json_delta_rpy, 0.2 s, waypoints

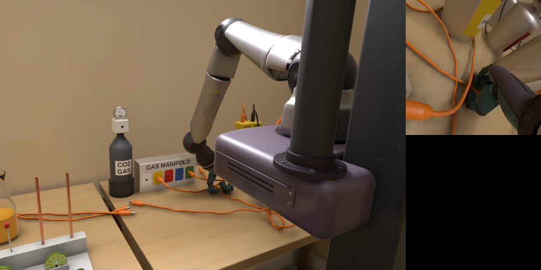R 524 -123 776, 0 0 -100, -14 -99 0, 9, tips 18 30 106, 18 64 108, 6 43 74, -10 40 66, -21 39 60. Base. Camera -303 462 1253, 83 -50 -25, -51 -86 4

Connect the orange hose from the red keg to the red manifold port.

{"arm": {"position": {"x": -0.3, "y": 0.1, "z": -0.1}, "grip": 0.04, "thumb": {"thumb_x": 0.0, "thumb_y": 5.0, "thumb_z": 0.0}, "index": {"index_x": 1.0, "index_y": -5.0, "index_z": 0.0}, "middle": {"middle_x": -0.4, "middle_y": 0.1, "middle_z": 0.7}, "ring": {"ring_x": 0.0, "ring_y": -0.4, "ring_z": -0.2}, "little": {"little_x": 0.7, "little_y": 0.1, "little_z": -0.3}}}
